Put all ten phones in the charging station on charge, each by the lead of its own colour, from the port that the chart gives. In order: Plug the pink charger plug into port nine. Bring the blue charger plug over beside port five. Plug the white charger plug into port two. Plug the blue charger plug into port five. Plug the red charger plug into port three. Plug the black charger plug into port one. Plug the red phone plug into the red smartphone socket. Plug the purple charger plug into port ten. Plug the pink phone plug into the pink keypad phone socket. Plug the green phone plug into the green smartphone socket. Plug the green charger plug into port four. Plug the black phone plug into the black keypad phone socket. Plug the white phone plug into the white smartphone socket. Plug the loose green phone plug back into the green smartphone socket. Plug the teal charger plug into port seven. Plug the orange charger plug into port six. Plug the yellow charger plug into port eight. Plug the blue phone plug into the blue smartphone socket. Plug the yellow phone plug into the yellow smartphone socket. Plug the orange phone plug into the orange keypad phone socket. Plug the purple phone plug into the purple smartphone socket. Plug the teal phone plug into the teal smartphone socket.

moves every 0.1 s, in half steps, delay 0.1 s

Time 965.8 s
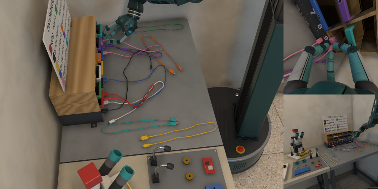C552 R446746521418553479453458577016t500486653i514508652m484509652e543687524

R522496502t500496499i501501500m499501500
R532492503m502499500
R537488502
R527490501
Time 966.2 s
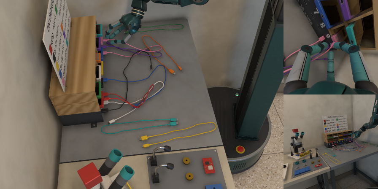C552 R452744522418554479453458577020t500482652i516509652m484509653e550690522

R510496501
hold
Rt500501500
hold
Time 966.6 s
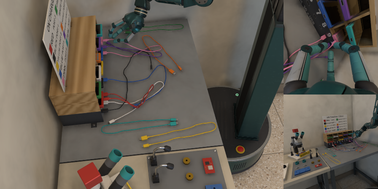C552 R453744522418553479453458577019t500482652i516509652m485509652e551691522

hold
hold
hold
hold
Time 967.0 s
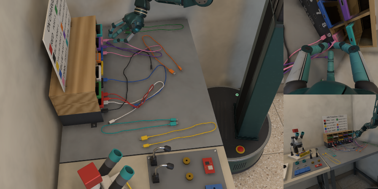C552 R453744522418553479453458577019t500483652i516509652m485509652e551690522

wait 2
R512484508509496505500t500495500i504502500m496502500
R524472519521490512500t500489500i508505500m491505500
R529480529537482517500t500485500i513507500m487507500
R528498535549474518500t500483500i515509500m485509500
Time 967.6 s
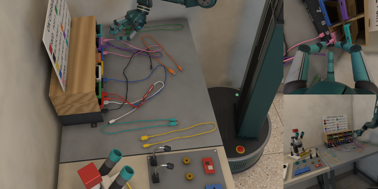C552 R458740526415550481450440562042t500469653i525515652m475515652e556692520

R523508538554468515500t500488500i512507500m488507500
R519512535553464511500t500493500
R516514532552462506500
R515514529553460505500
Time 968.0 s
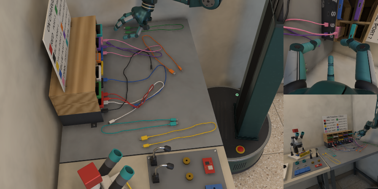C552 R462742533416550478445420526063t500460653i534520652m465520653e559693520

R515512527551458502500
R513510527551456498500
R511510526550456493500
R511512526546454490500
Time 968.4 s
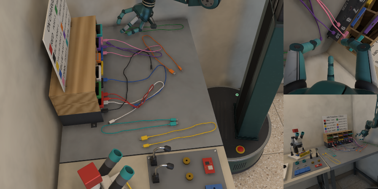C552 R465745538425560473444420477064t500460653i535520652m465520652e557692521

R512514524545454488500
R512512524544454485500
R512510524542452483500
R511512526539452478500
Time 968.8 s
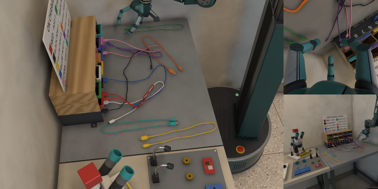C552 R468748544442576471453440435064t500460653i535520652m465520652e553691522

R511514526537452473500
R511516526533454470500
R511518528529454464500
R511522528524458459500
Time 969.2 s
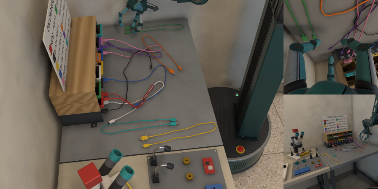C552 R472752551475594477473470408064t500460653i535520652m465520652e544687524

R508526523515470463500
R507528519507480469500
R504518509503490482500
hold
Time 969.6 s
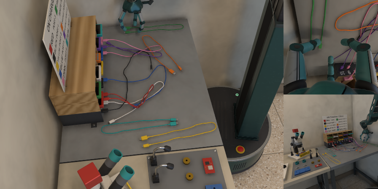C552 R473757554496598479481479404064t500460653i535520652m465520652e532680527

hold
hold
hold
hold
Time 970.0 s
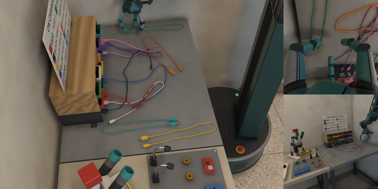C552 R474757554496598480480480404064t500460653i535520652m465520652e532680527

hold
hold
hold
R499520502
R497540503
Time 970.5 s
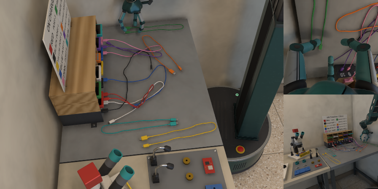C552 R473757554496598480480479404064t500460653i535520652m465520652e532680527

R497536503
R499522498
R502512486
R506504473
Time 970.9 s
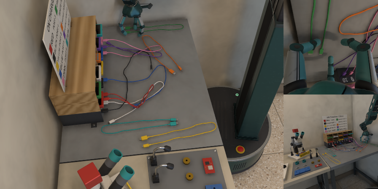C552 R473764554496598480480479404064t500460653i535520652m465520652e529678528

R507502467
R508502465
R505502466
R505502466
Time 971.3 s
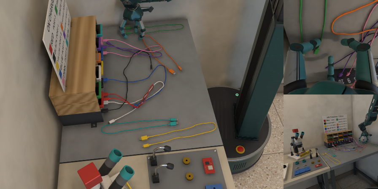C552 R474764546496598480480480404064t500460652i535520652m465520652e533681523

R505502466
R508502465
R508502465
R508502465
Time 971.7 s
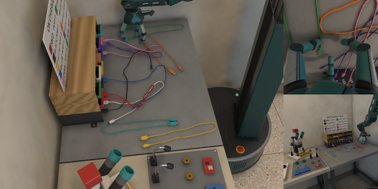C552 R476764539496598481480480404064t500460652i535520652m465520652e536684520

R505502466
R505502466
R506500464
R507500469
